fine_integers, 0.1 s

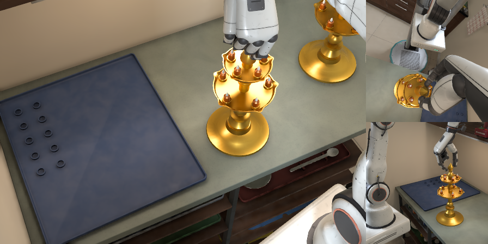R 499 -86 364, 30 -17 -94, -83 45 -35, 19, tips 21 39 176, 22 95 178, 9 63 90, -14 60 80, -31 59 73. Base. Camera -40 506 1182, 46 -34 -82, -60 -80 -1
49932,-8636,36401,-14985,25203,-4529,1877,2103,3892,17579,2168,9486,17818,932,6313,9032,-1447,6036,8048,-3146,5866,7331,0,0,0

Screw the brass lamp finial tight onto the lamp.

49865,-8737,36337,-17951,22782,-4101,2352,2103,3492,17679,2168,9813,17818,932,6257,9685,-1448,5737,8948,-3046,5666,7831,-12,13,4
